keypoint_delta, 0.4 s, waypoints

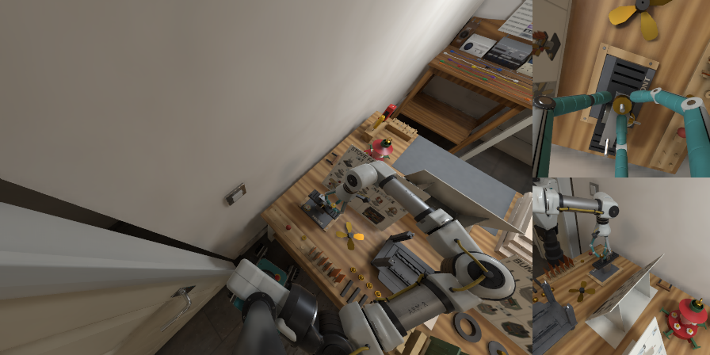R 334 854 294, 0 100 -1, -86 -1 -51, 29, tips 0 -22 199, 18 10 199, -18 11 199. Base. Camera 1022, 0 88 47, 100 1 0

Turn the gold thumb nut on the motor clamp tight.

R500500498457500532546501475t500500500i500500500m500500500 B500500500
